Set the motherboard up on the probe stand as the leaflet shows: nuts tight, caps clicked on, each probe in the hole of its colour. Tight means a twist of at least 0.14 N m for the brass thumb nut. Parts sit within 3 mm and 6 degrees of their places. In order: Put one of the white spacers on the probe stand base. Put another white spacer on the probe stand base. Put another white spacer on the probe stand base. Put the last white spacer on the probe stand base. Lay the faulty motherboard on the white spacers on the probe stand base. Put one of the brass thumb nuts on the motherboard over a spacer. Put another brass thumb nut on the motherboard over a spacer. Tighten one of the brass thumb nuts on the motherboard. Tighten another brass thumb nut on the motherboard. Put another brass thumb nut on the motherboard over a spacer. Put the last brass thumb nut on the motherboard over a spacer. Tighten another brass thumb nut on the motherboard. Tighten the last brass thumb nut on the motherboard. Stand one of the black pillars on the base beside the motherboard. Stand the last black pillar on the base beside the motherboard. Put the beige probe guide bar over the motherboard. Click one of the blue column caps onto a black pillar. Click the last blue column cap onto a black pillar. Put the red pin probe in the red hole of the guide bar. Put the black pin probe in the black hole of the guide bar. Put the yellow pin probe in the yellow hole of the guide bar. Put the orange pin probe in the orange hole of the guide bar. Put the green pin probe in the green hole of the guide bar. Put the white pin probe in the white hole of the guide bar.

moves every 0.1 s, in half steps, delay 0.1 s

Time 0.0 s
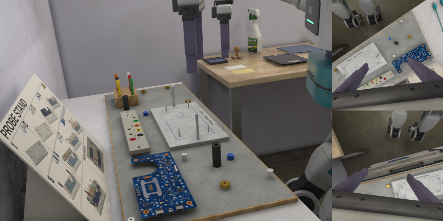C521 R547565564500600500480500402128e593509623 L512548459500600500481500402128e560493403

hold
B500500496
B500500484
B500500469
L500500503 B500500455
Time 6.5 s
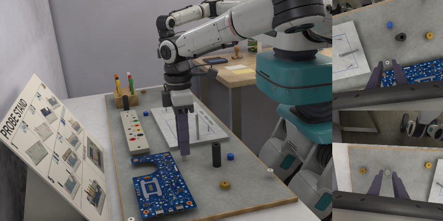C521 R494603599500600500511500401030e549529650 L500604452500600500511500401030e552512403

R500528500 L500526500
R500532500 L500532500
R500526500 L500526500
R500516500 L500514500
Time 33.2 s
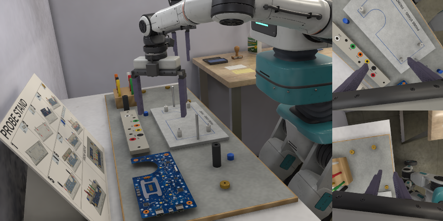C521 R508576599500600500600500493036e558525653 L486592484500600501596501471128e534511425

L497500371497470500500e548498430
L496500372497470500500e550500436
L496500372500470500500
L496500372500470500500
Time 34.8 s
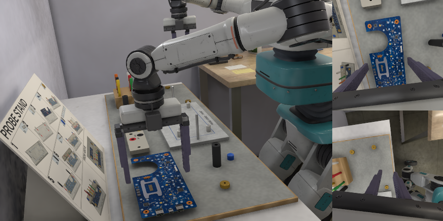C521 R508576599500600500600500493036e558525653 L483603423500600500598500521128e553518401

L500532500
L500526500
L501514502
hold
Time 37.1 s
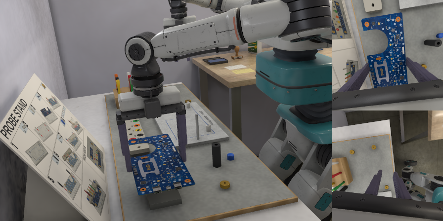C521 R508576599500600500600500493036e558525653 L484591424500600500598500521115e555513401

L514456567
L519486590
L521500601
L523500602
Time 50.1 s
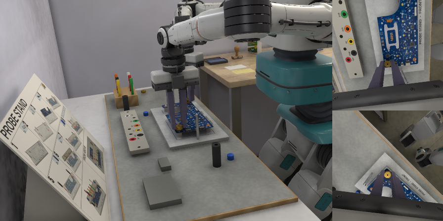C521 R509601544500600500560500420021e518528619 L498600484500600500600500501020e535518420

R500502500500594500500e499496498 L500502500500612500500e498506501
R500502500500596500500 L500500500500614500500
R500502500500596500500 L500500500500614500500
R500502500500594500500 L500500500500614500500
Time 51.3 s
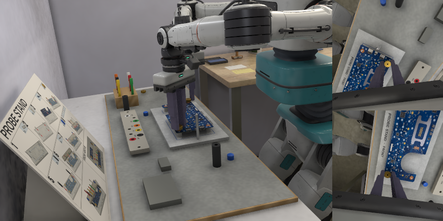C521 R509601544500600500402500481021e518528619 L498600484500600500426500433020e535522419

hold
L500500500500500500500
hold
R500502500500500500510 L500500500500500500510
R500502500500500500508 L500500500500500500508
hold
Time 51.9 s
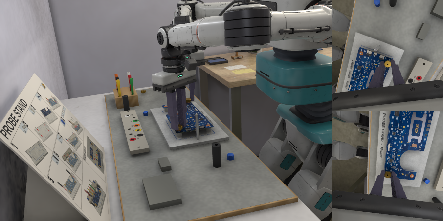C521 R509601544500600500402500483021e518528619 L498600484500600500425500434030e535523419

hold
R500500500500492500500 L500500500500494500500
R500498500500452500500 L500500500500456500500
R500498500500412500500 L500500500500414500500
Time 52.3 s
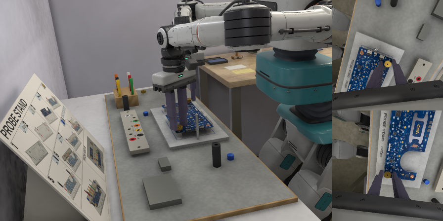C521 R509601544500600500405500468029e518528618 L498600484500600500435500424028e535522419

R500500500500394500500e501498502 L500500500500396500500e500490503
R500500500500390500500 L500500500500394500500
R501500502500390500500 L500500500500392500500
R501500502500390500500e501496502 L500500500500392500500
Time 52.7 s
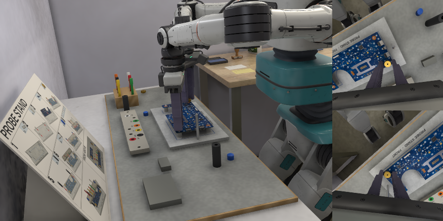C521 R509601544500600500459500409029e518528619 L498600484500600500509500400028e535521420

R500500500500390500500 L500500500500394500500
R500500500500390500500 L500500500500394500500e500490503
R498500501500390500500 L500500500500392500500
R498500501500392500500 L498500501500392500500
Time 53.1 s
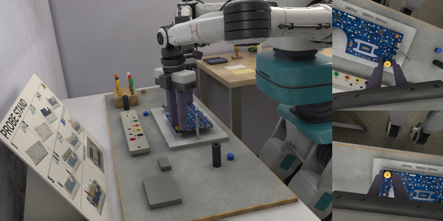C521 R509601544500600500540500408029e518528619 L498600484500600500578500438028e535519420

R500500500500392500500 L500500500500392500500
R500500500500390500500e499496498 L500500500501394502500e501490502
R500500500500390500500 L500500500501394502500
R500500500500390500500 L500500500500392500500
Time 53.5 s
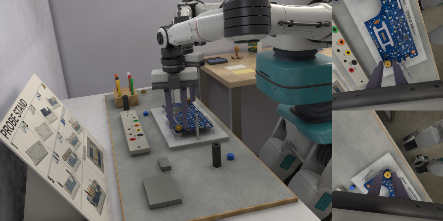C521 R509601544500600499594500467029e518528619 L498600484500600500599500514028e535518420

R500500500501390502500 L500502500500392500500
R500500500501390502500e499496498 L500500500500394500500e501490502
R500500500500390500500 L500500500500394500500
R499500498500390500500 L500498500500392500500
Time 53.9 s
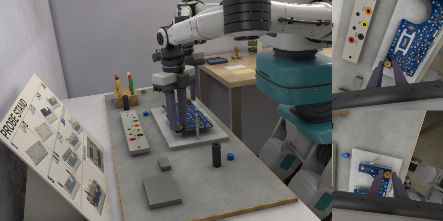C521 R509601544500600500588500548029e518528619 L498600484500600500558500581028e535516421

R500500500500390500500e500498500 L500500500500392500500
R500500500500390500500 L500500500500394500500
R500500500500392500500 L500500500500394500500e501484504
R500500500500392500500 L500500500500392500500
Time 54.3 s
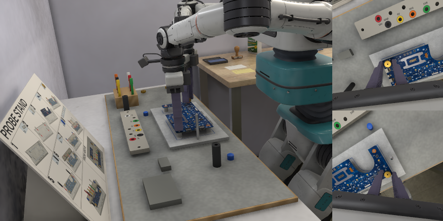C521 R509601544500600500524500597029e518528619 L498600484500600500481500598028e535514422

R500500500500390500500 L500500500500392500500
R500500500500390500500e500498500 L500500500500394500500
R500500500500390500500 L500500500498394501500
R500500500499390498500 L500500500498394501500
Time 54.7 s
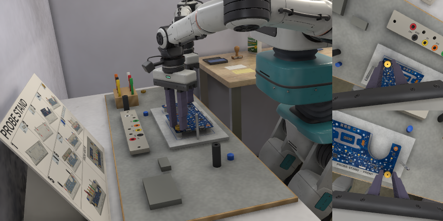C521 R509601544500600500445499583029e518528619 L498600484500600500416500553028e535512422

R500500500499390498500e501498502 L500500500500392500500
R500500500500398500471 L500500500500400500471
R500500500500436500500 L500500500500438500500
Le501494502
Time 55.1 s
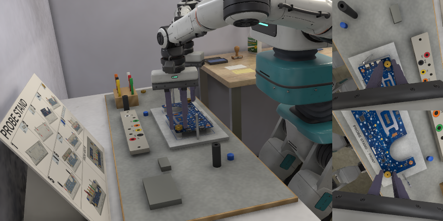C521 R509601544500600500404500529029e518528619 L498600484500600500401500489028e535510423

R500500500500498500500
L500500500500500500500
hold
R500500500500508500500 L500500500500508500500
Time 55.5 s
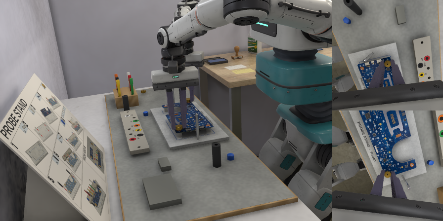C521 R509601544500600500404500528021e518528619 L498600484500600500401500488020e535509423

R500500500500550500500 L500500500500548500500
R500500500500594500500e501494502 L500500500500592500500
R500500500500614500500 L500500500500612500500e499510496
R500500500500618500500 L500500500500616500500
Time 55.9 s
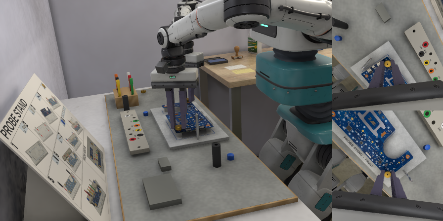C521 R509601544500600500436500576021e518527619 L498600484500600500410500544020e535512423

R500500500500618500500 L500500500500616500500
R500500500500618500500 L500500500500616500500
R500500500501618502500 L500500500500616500500
R500500500500618500500 L500500500500616500500e500508497
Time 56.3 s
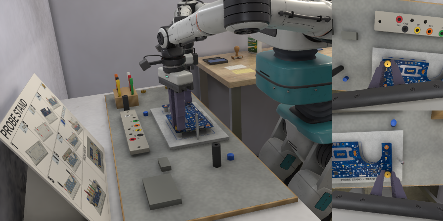C521 R509601544500600500519500598021e518528619 L498601484500600500477500597020e535515421

R500500500500618500500 L500500500500616500500
R500500500500618500500e500498500 L500500500500616500500
R500500500500618500500 L500500500500616500500
R500500500500618500500 L500500500500616500500
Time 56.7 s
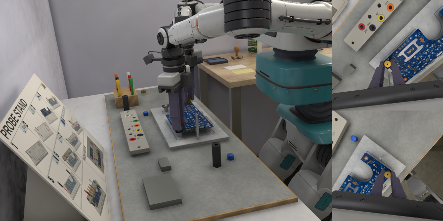C521 R509601544500600500589500547021e518528619 L498601484500600500560500580020e535517421

R500500500500618500500e500494500 L500500500500616500500
R500500500500618500500 L500500500500616500500
R500500500500618500500 L500500500500616500500e498504501
R500500500500618500500 L500500500500616500500
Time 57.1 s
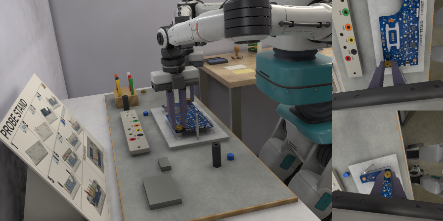C521 R509601544500600500592500460021e518528619 L498601484500600500600500505020e535519420

R500500500500618500500 L500500500500616500500
R500500500500618500500e500496500 L500500500500616500500
R500500500500618500500 L500500500500616500500e500502500
R500500500500618500500 L500500500500616500500
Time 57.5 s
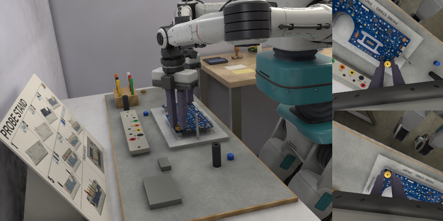C521 R509601544500600500527500404021e518527619 L498601484500600500568500426020e535520420

R500500500500618500500 L500500500500616500500
R500500500500618500500 L500500500500616500500
R500500500500620500500e500496500 L500500500500616500500
R500500500500620500500 L500500500500616500500
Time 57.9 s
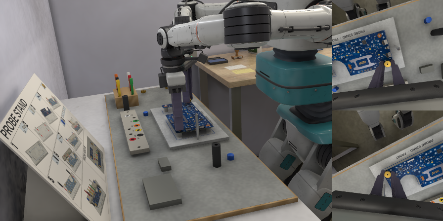C521 R509601544500600500441500419021e518528619 L498601484500600500486500401020e535522420

R500500500500618500500 L500500500500616500500e500500500
R500500500500610500500 L500500500500608500500
R500500500500568500500 L500500500500568500500
R500500500500524500500 L500500500500524500500
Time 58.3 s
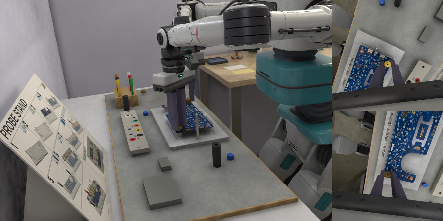C521 R509601544500600500402500480021e518528619 L498601484500600500424500435020e535522420

hold
hold
R500500500500500500510 L500500500500500500510
R500500500500500500508 L500500500500500500508
hold
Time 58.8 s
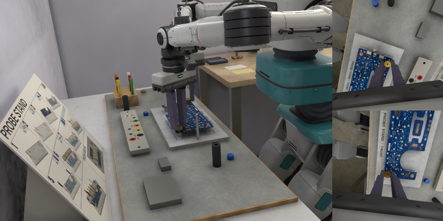C521 R509601544500600500402500482027e518528619 L498601484500600500423500436020e535523420

hold
hold
hold
R500500500500490500500 L500500500500492500500
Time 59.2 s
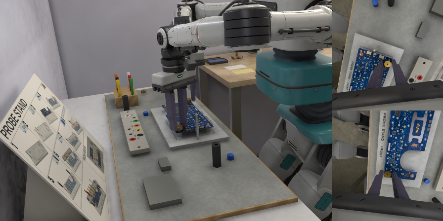C521 R509601544500600500402500482029e518528619 L498601484500600500423500436028e535523420

R500500500500450500500 L500500500500452500500
R500500500500406500500e500496500 L500500500500408500500
R500500500500386500500 L500500500500388500500
R500500500500382500500 L500500500500384500500e500490503
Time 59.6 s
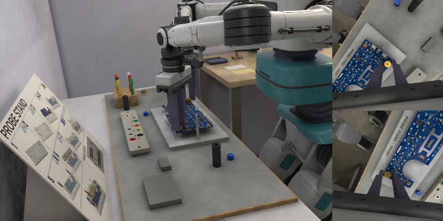C521 R509601544500600500429500430029e518528619 L498601484500600500470500405028e535522420

R500500500500382500500 L500500500500384500500
R500500500500382500500 L500498500500384500500
R500500500500382500500e500494500 L500500500500384500500
R500500500500382500500 L500500500500384500500
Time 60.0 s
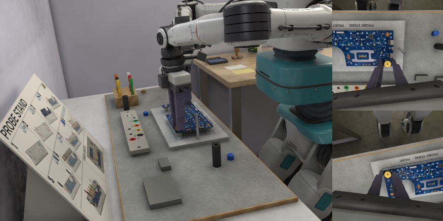C521 R509601544500600500510500401029e518528619 L498601484500600500554500416028e535520420

R500500500500382500500 L500500500501384502500
R500502500500382500500 L500500500501384502500e501494502
R500500500500382500500 L500500500500384500500
R500498500500382500500e500494500 L500500500500384500500
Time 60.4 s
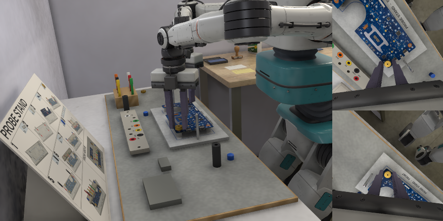C521 R509601544500600500584500446029e518529619 L498601484500600500599500489028e535519420

R500500500500382500500 L500500500500384500500
R500500500501382502500 L500500500500384500500e501488502
R500500500501382502500 L500500500500384500500
R500500500500382500500 L500500500500384500500
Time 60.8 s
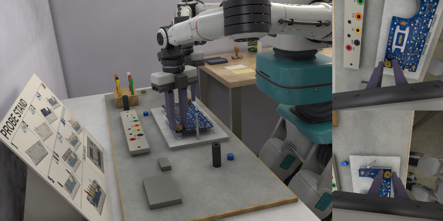C521 R509601544500600500595500531029e518528619 L498601484500600500572500569028e535517421

R500500500500382500500e500498500 L500500500500384500500e501488502
R500500500500382500500 L500500500500384500500
R500500500500382500500 L501500502500384500500
R500500500500382500500e500500500 L500500500500384500500
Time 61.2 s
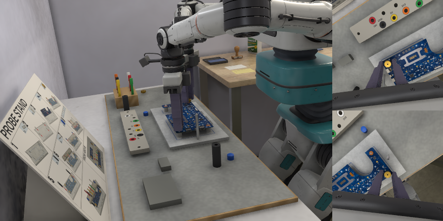C521 R509601544500600500535500594029e518528619 L498601484500600500493500600028e535515421

R500500500500382500500 L500500500498384501500
R502500499500382500500 L500500500498384501500e500482507
R500500500500382500500 L500500500500384500500
R500500500500382500500e500498500 L500498500500384500500
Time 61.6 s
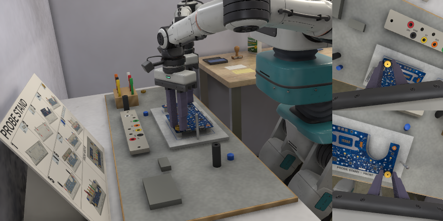C521 R509601544500600500449500586029e518529619 L498601484500600500418500558028e535512422

R500500500499384498500 L500500500500384500500
R500500500499390498471 L500500500500392500471
R500500500500432500500 L500500500500432500500
R500500500500476500500
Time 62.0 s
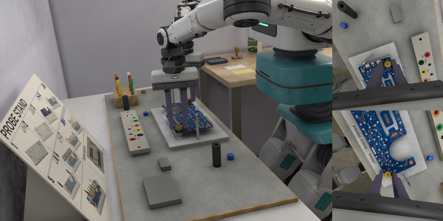C521 R509601544500600500404500530029e518529619 L498601484500600500401500489021e535510423

Re500494500
hold
L500500500500500500500
R500500500500508500500 L500500500500508500500
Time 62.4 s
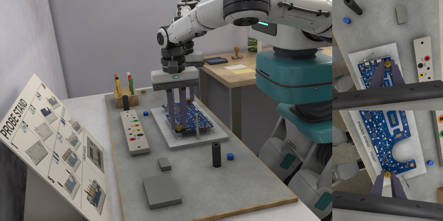C521 R509601544500600500404500528021e518528619 L498601484500600500401500488020e535510423

R500500500500550500500 L500500500500548500500
R500500500500594500500 L500500500500592500500
R500500500500614500500e501498502 L500500500500612500500
R500500500500618500500 L500500500500616500500e500510497
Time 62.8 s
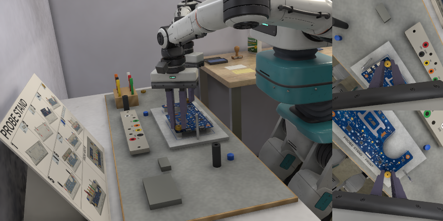C521 R509601544500600500436500576021e518528619 L498601484500600500410500544020e535512422

R500500500500618500500 L500500500500616500500
R500500500500618500500 L500500500500616500500
R500500500500618500500e500500500 L500500500500616500500
R500500500500618500500 L500500500500616500500
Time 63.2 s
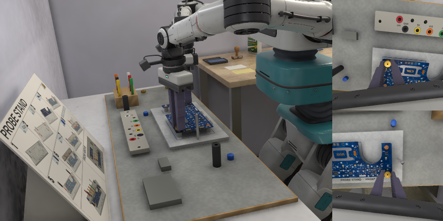C521 R509601544500600500519500598021e518528619 L498601484500600500476500597020e535514421

R500500500500618500500e499496498 L500500500500616500500e500506500
R500500500500618500500 L500500500500616500500
R500500500500618500500 L500500500500616500500
R500500500500618500500 L500500500500616500500
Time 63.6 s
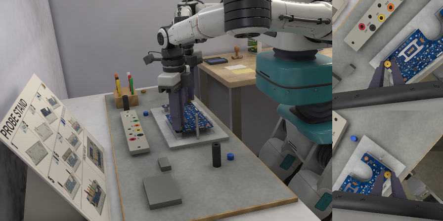C521 R509601544500600500588500547021e518528619 L498601484500600500560500580020e535516421

R500500500500618500500e500498500 L500500500500616500500
R500500500500618500500 L500500500500616500500
R500500500500618500500 L500500500500616500500
R500500500500618500500e500494500 L500500500500616500500
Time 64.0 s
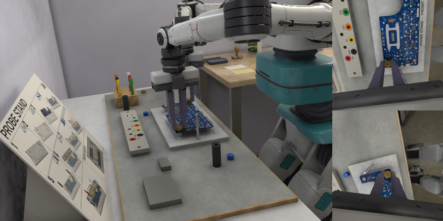C521 R509601544500600500592500460021e518529619 L498601484500600500600500505020e535519420

R500500500500618500500 L500500500500616500500e500500500
R500500500500620500500 L500500500500616500500
R500500500500620500500 L500500500500616500500
R500500500500618500500 L500500500500616500500
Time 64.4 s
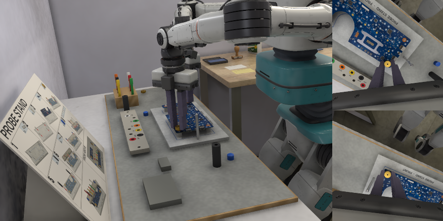C521 R509601544500600500526500403021e518528619 L498601484500600500568500427020e535520420

R500500500500618500500e500496500 L500500500500616500500
R500500500500618500500 L500500500500616500500e500500500
R500500500500618500500 L500500500500616500500
R500500500500618500500 L500500500500616500500
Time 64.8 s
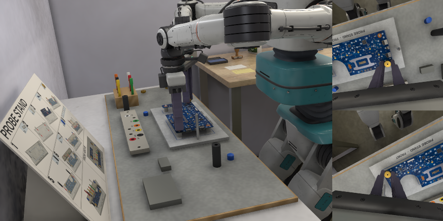C521 R509601544500600500441500419021e518528619 L498601484500600500487500401020e535521420

R500500500500618500500 L500500500500616500500
R500500500500610500500 L500500500500608500500
R500500500500568500500 L500500500500568500500
R500500500500524500500 L500500500500524500500
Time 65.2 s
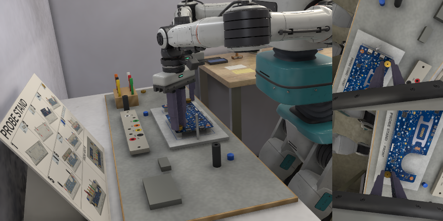C521 R509601544500600500402500480021e518529619 L498601484500600500424500435020e535523420

hold
hold
R500500500500500500510 L500500500500500500510
R500500500500500500508 L500500500500500500508
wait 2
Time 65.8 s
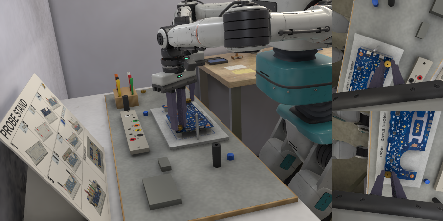C521 R509601544500600500402500482029e518529619 L498601484500600500423500436020e535523420

hold
hold
R500500500500492500500e500494500 L500500500500492500500
R500500500500450500500e500494500 L500500500500452500500
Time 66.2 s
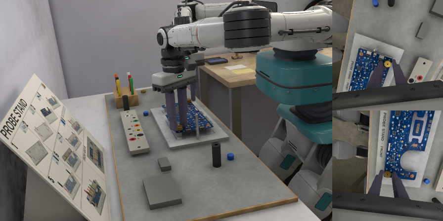C521 R509601544500600500402500479029e518528619 L498601484500600500425500434028e535523420

R500500500500406500500 L500500500500408500500
R500500500500386500500 L500500500501388502500e501488502
R500500500500382500500e500496500 L500500500501384502500
R500500500500382500500 L500500500500384500500
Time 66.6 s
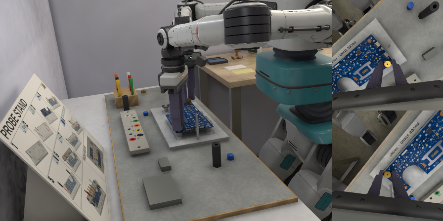C521 R509601544500600500446500416029e518528619 L498601484499600500492500400028e535521420

R500500500500382500500 L500500500500384500500
R500500500500382500500 L500500500502384499500
R500500500500382500500e500498500 L500500500502384499500
R500500500500382500500 L500500500500384500500
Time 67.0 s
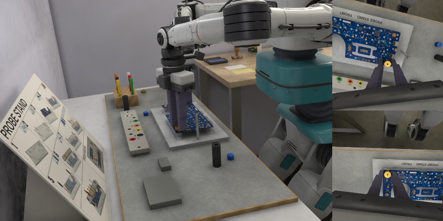C521 R509601544500600500532500405029e518528619 L498601484500600500572500430028e535520420

R500500500500382500500 L500500500500384500500
R500500500500382500500 L500500500500384500500e501490502
R500500500501382502500e500492500 L500500500500384500500
R500500500501382502500 L500500500500384500500
